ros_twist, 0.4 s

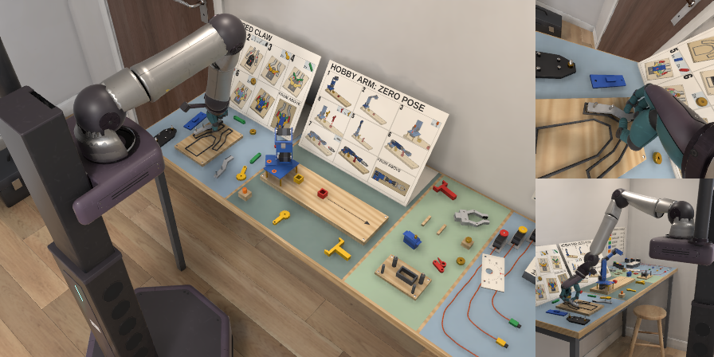R 528 175 27, 0 0 -100, 60 80 0, 3, tips 18 33 107, 19 58 108, 6 45 63, -10 43 56, -22 42 51. Base. Camera -392 -955 1248, 50 48 -72, 67 -74 -3

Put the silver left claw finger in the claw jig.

twist: {linear: {x: 0.001, y: 0.002, z: -0.014}, angular: {x: 0.00, y: 0.00, z: 0.00}}
gripper: {position: 0.000}
thumb: {thumb_x: 0.000, thumb_y: 0.000, thumb_z: 0.000}
index: {index_x: 0.000, index_y: 0.000, index_z: 0.000}
middle: {middle_x: 0.000, middle_y: 0.000, middle_z: 0.000}
ring: {ring_x: 0.000, ring_y: 0.000, ring_z: 0.000}
little: {little_x: 0.000, little_y: 0.000, little_z: 0.000}
cmd_vel: {linear: {x: 0.000, y: 0.000}, angular: {z: 0.000}}
